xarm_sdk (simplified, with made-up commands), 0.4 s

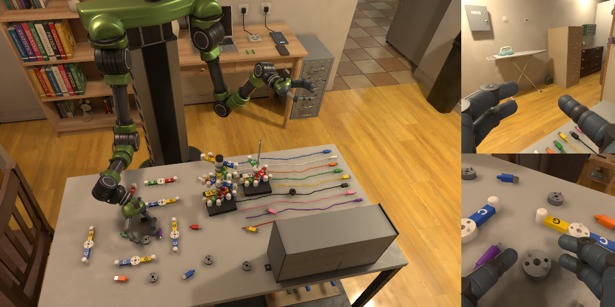R 660 -380 790, 86 -2 -50, 10 -97 22, 44, tips 0 -31 146, 12 30 146, -12 30 146. L 571 436 1099, 81 58 -2, 57 -81 -14, 43, tips 0 31 145, 12 -30 146, -12 -30 146. Base. Camera 1310 -426 1837, -59 38 -72, 52 85 2
right.set_servo_cartesian([659.9, -379.6, 789.8, 156.6, -56.7, 25.8])
right.set_gripper_position(296)
right.move_thumb(0.0, -31.1, 145.5)
right.move_index(11.5, 30.0, 146.5)
right.move_middle(-11.5, 29.8, 146.5)
left.set_servo_cartesian([570.8, 436.2, 1099.5, -98.4, -81.7, -46.0])
left.set_gripper_position(292)
left.move_thumb(0.0, 30.7, 145.2)
left.move_index(11.5, -29.5, 146.1)
left.move_middle(-11.5, -29.9, 146.5)
base.move(0.0, 0.0, 0.0)

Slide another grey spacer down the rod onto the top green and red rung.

right.set_servo_cartesian([659.3, -378.5, 776.9, 156.5, -56.7, 25.9])
right.set_gripper_position(220)
right.move_thumb(0.0, -24.7, 145.5)
right.move_index(11.5, 23.7, 146.4)
right.move_middle(-11.5, 23.6, 146.4)
left.set_servo_cartesian([570.3, 436.5, 1099.6, -98.3, -81.8, -46.1])
left.set_gripper_position(294)
left.move_thumb(0.0, 31.0, 145.3)
left.move_index(11.5, -29.1, 146.0)
left.move_middle(-11.5, -29.1, 146.4)
base.move(0.1, 0.1, 0.0)
